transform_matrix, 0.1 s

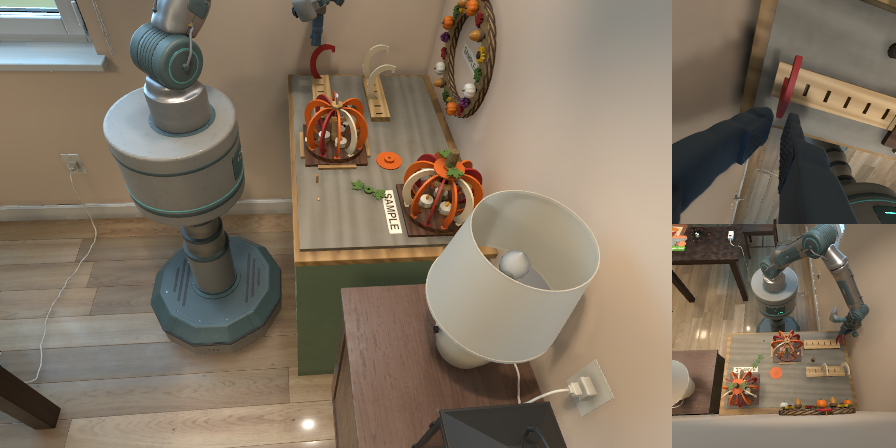R 413 423 997, -4 0 -100, 1 -100 0, 13. Base. Camera 321 -987 1755, 10 63 -77, 99 -8 6
matrix: 0.999 0.006 -0.040 0.413 0.006 -1.000 0.003 0.423 -0.040 -0.003 -0.999 0.997; gripper: 0.013
base: 0.000 0.000 0.000

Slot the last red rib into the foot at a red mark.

matrix: 0.999 0.014 -0.035 0.413 0.014 -1.000 0.002 0.423 -0.035 -0.002 -0.999 0.986
